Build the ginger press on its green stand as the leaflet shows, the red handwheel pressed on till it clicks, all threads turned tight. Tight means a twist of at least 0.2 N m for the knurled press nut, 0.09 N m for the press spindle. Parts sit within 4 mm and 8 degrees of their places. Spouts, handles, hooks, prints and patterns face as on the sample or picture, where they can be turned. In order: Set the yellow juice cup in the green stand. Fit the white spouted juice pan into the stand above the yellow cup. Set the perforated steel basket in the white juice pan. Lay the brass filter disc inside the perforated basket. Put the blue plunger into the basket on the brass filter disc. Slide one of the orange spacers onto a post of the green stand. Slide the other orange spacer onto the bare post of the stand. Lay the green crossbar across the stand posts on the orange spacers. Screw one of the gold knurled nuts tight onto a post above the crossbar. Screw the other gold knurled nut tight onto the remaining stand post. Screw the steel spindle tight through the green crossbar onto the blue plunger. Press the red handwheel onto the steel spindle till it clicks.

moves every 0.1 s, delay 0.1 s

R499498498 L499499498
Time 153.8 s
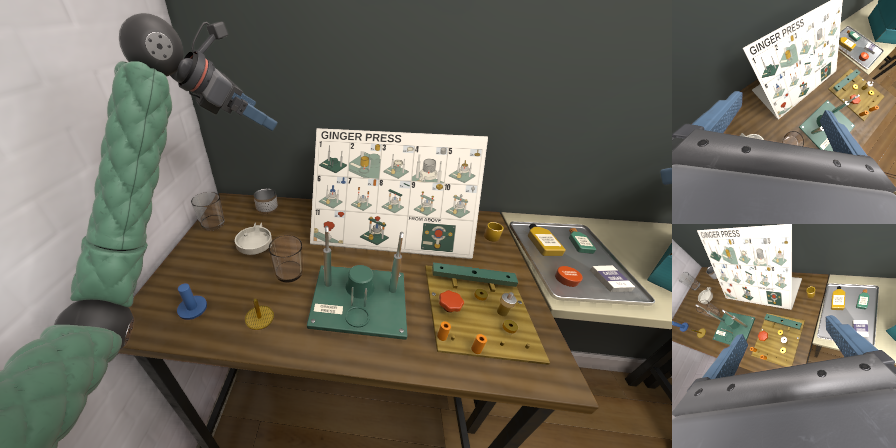C536 R619549347472564571594506532110e679608238 L457551416563564545552509415110e385620332 E493537

B499498498
B495492493
B491485487
L503496497 B486478480
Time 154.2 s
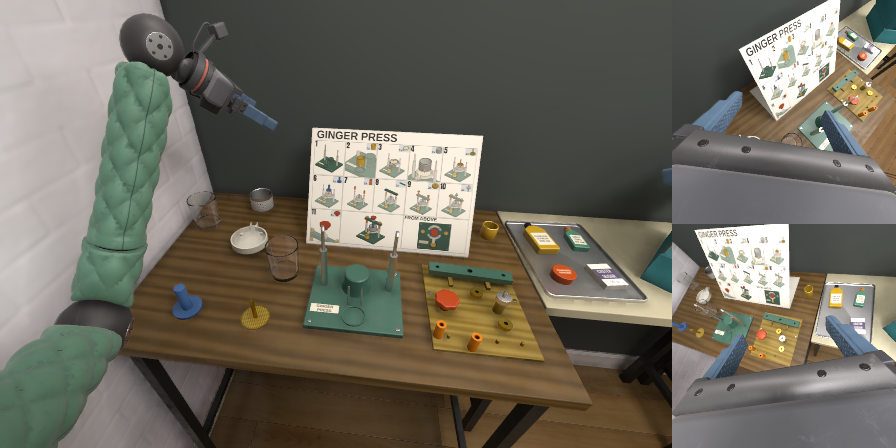C536 R620549346472565571594506532110e680608237 L458551416563564545552508415110e387620332 E493537

B481471473
B478466468
B474461463
B471456459
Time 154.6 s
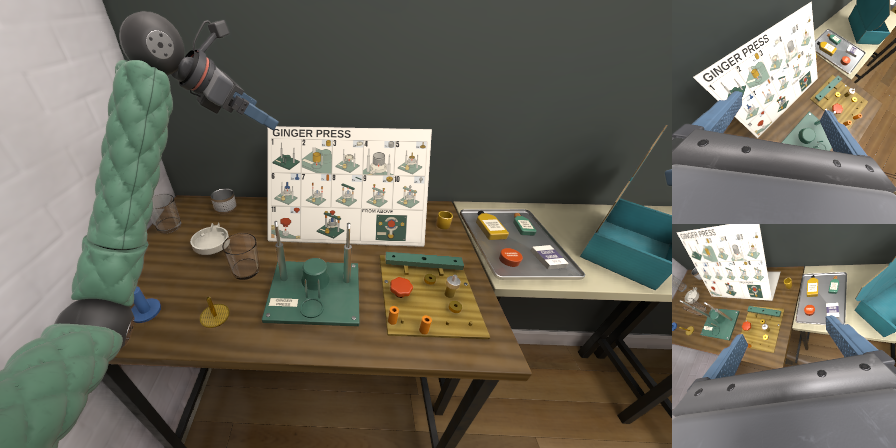C536 R620549346472564571594506532110e679608237 L458551416562564545552509415110e386620332 E493537

B469453456
B467451453
B467450452
R499498498 B468451454
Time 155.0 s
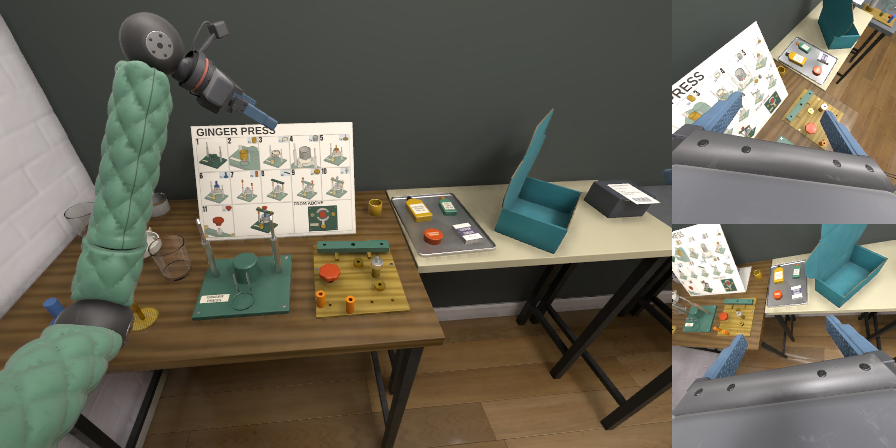C536 R620549346472564571594506532110e679608238 L458551416562564545552509415110e385620332 E493537

B469453456
B470456458
B474460463
B477464466
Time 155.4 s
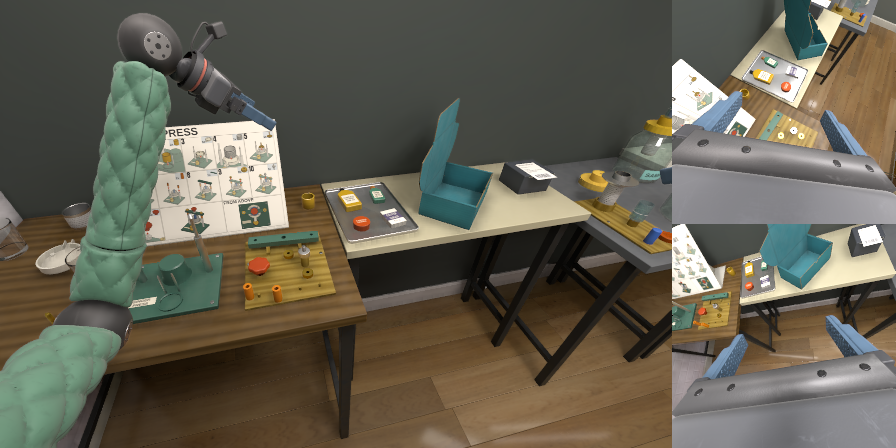C536 R618549347472564571594506532110e678607239 L456551416562564545552509415110e384620332 E493537

B481471472
B485477478
B489484485
B494491492
